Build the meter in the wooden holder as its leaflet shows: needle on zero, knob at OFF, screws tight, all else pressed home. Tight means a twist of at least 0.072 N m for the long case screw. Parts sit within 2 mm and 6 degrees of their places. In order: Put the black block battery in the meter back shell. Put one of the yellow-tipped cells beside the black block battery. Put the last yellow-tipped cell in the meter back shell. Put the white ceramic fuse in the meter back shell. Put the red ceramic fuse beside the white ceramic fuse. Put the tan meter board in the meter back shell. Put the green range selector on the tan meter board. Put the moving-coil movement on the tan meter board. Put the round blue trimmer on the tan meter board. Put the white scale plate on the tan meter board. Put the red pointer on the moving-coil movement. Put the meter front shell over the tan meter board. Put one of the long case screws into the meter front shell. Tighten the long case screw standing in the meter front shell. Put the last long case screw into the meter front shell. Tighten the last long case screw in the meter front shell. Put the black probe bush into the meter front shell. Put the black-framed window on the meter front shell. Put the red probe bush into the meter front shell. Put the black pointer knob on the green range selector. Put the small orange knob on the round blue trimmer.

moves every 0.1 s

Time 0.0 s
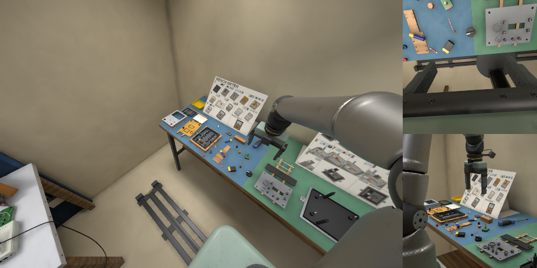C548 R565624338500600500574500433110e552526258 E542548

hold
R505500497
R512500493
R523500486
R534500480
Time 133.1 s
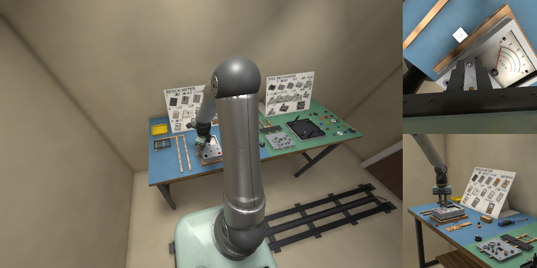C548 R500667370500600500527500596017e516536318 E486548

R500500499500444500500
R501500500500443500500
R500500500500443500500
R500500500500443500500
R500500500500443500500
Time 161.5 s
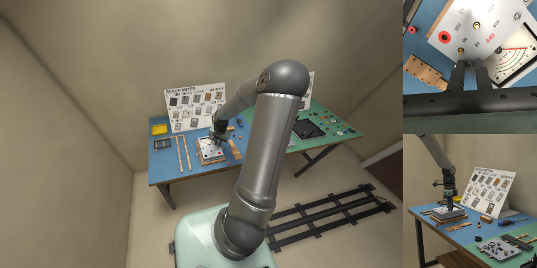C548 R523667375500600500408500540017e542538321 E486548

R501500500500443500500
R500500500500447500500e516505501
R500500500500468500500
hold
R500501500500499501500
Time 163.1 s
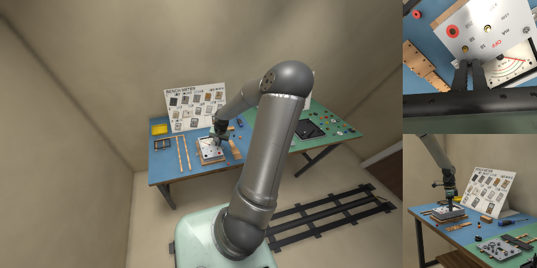C548 R523667375500600500407499537008e544538321 E486548

R500500500499557500500
R500500500499557500500
R500500500500557499500
R500500500500556499500
R500500500500557500500
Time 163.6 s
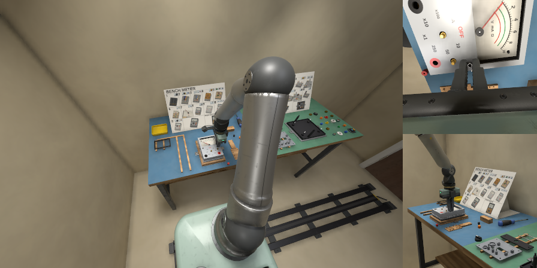C548 R523667375500600500480500598008e533537321 E486548

R500500500500557500500
R500500500500557500500
R500500500500557500500
R500500500500556500500
R500500500500556500500
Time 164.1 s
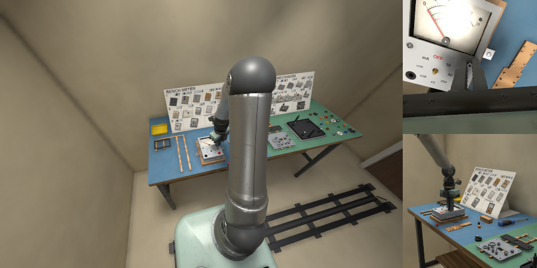C548 R523667375500600500578500562008e523536320 E486548

R500500500500557500500
R500500500500557500500
R500500500500557500500e478503500
R500500500500557500500
R500500500500556500500
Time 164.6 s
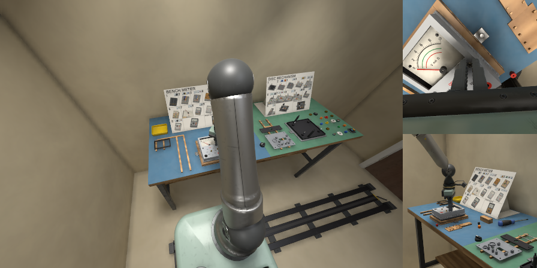C548 R523667375500600500586500448008e512538320 E486548

R500500500500557500500
R500500500500557500500
R500500500500556500500
R500500500500556500500
R500500500500557500500
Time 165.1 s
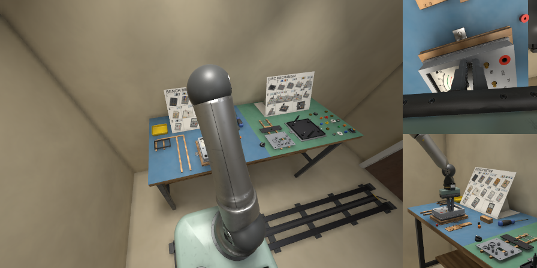C548 R523667375500600500493500400008e501540320 E486548

R500500500500557500500
R500500500500557500500
R500500500500557500500
R500500500500557500500
R500500500500556499500e473516499
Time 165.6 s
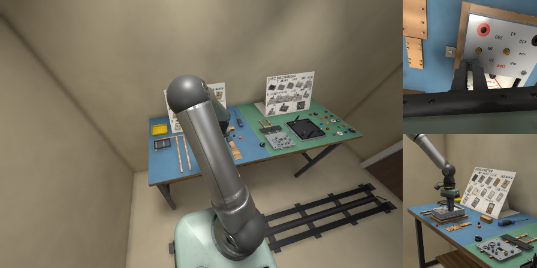C548 R523667375499600500408500461008e489546319 E486548

R500500500499552499500
R500500500500533500500
R500500500500511500500
hold
hold
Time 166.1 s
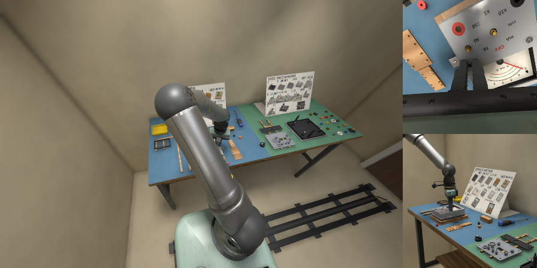C548 R523667375500600500401500511008e483550319 E486548

R500500500500500500510
R500500500500500500509
hold
hold
R500500499500496500500
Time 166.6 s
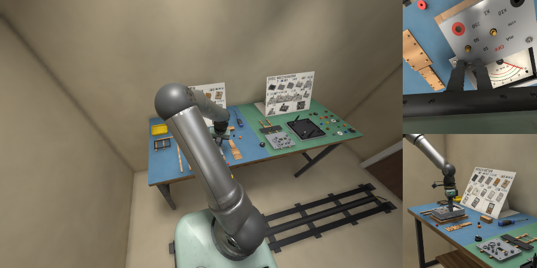C548 R523667375500600500401500511017e483550319 E486548

R500500499500476500500
R500500500500454500500
R500500500500444500500
R500499501500443500500
R500500500500443500500
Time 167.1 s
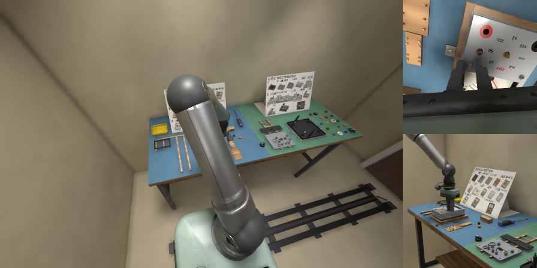C548 R523667375500600500417500444017e492544319 E486548

R500500500500443500500
R500500500500443500500
R500500500500443501500
R500500500500444500500
R500499500500444500500
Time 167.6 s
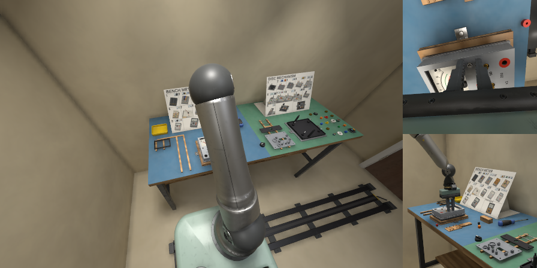C548 R523667375500600500523500403017e505539319 E486548

R500499500500443500500
R501500500500443500500
R500500500500443500500
R500500500500443500500
R500500500499443500500
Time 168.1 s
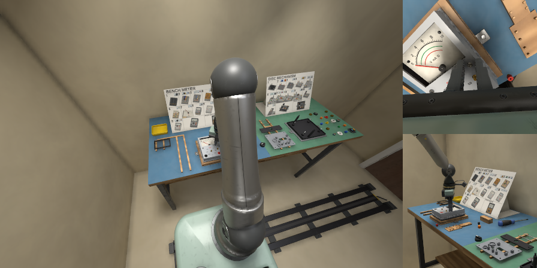C548 R523667375500600501597500477017e516537320 E486548

R500500500499444500500
R500500500500444500500e514498501
R500500500500443500500
R499500500500443500500
R500500500500443500500
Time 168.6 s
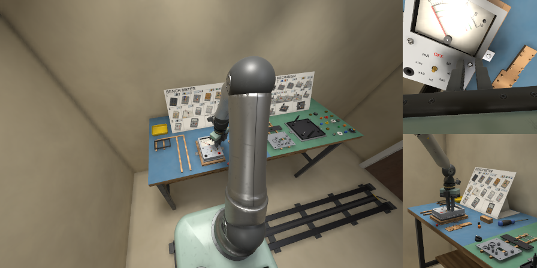C548 R523667375500600500565500576017e525537320 E486548

R500500500500443500500
R500500500500444500500
R501500500500444500500
R500500499500443500500
R500500500500443501500
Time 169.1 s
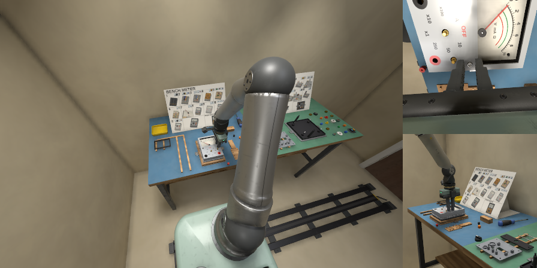C548 R523667375500600500462500593017e535537321 E486548

R500500500500443500500
R500500500500443500500
R499500500500444500500
R501500500500444500500
R500500500500447500500e517505501
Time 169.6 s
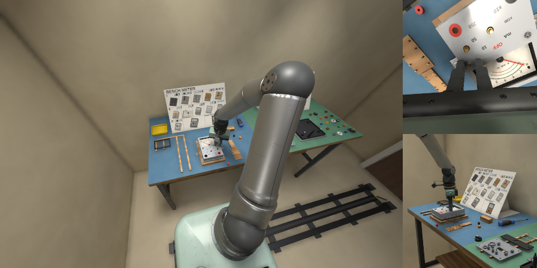C548 R523667375500600500400500508017e547539321 E486548

R500500500500468500500
R500500500500489500500
hold
hold
R500500500500501500483
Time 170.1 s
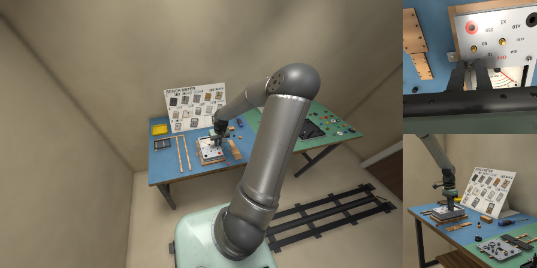C548 R523667375500600500402500479017e549540322 E486548

hold
hold
hold
R500500500500504500500
R500500500500524500500
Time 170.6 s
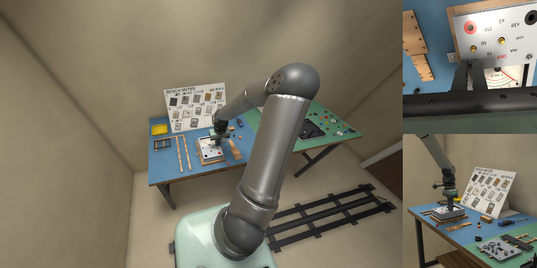C548 R523667375500600500402500482007e549540322 E486548

R500500500500546500500
R500500500500555500500
R500500500500557500500
R500500500500557500500
R500500500500557500500
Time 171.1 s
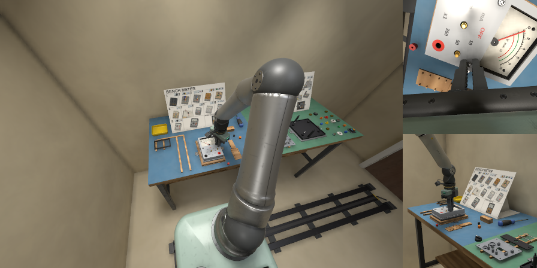C548 R523667375500600500440500580007e539538321 E486548

R500500500500557500500
R500500500500556500500
R500500500500557500500
R500500500500557500500
R500500500500557500500
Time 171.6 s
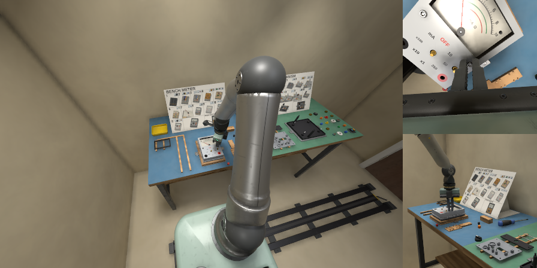C548 R523667375500600500534500594007e529536320 E486548

R500500500500557500500
R500500500499556500500
R500500500499556500500e478502499
R500500500500557500500
R500500500500557500500
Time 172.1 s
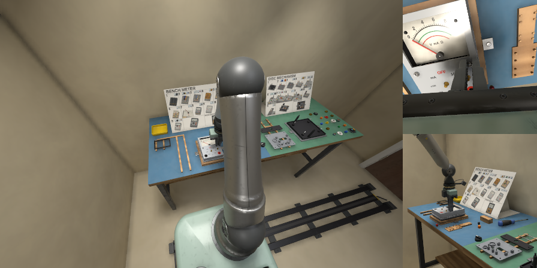C548 R523667375500600500600500501007e518537320 E486548

R500500500500557500500
R500500500500557500500
R500500500500556500500
R500500500500556500500
R500500500500557500500
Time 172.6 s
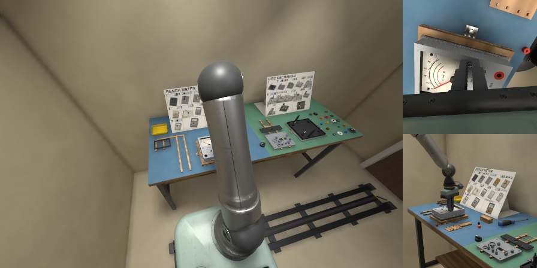C548 R523667375500600500546500411007e508538319 E486548

R500500500500557500500
R500500500499557500500
R500500500499557500500
R500500500500557499500
R500500500500557499500
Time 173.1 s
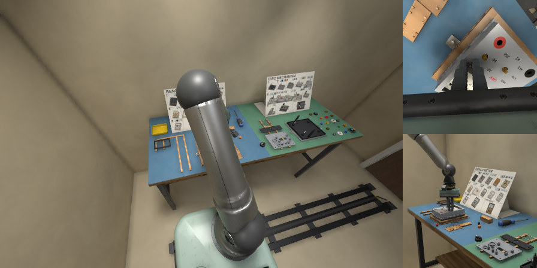C548 R523667375500600500442500419007e496542319 E486548

R500500500500557500500
R500501500500557500500
R500501500500557500500e473515500
R500501500500553499500
R500501500500532499500
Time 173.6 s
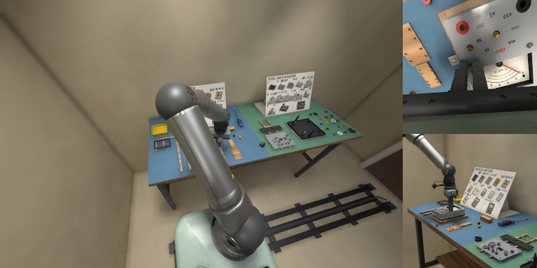C548 R523667375500600500400500507008e483549319 E486548

R500501499500511500500
hold
hold
R499501499499500500516
hold
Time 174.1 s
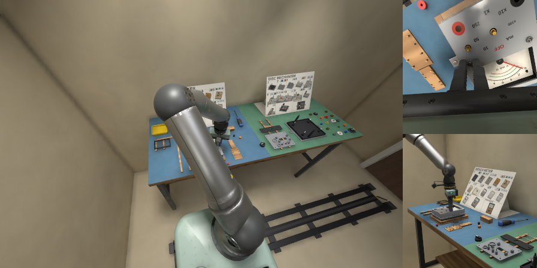C548 R523667375500600500401500511023e482550319 E486548

hold
R501500500
R501494500500499500500
R501485501
R509482509500492500500
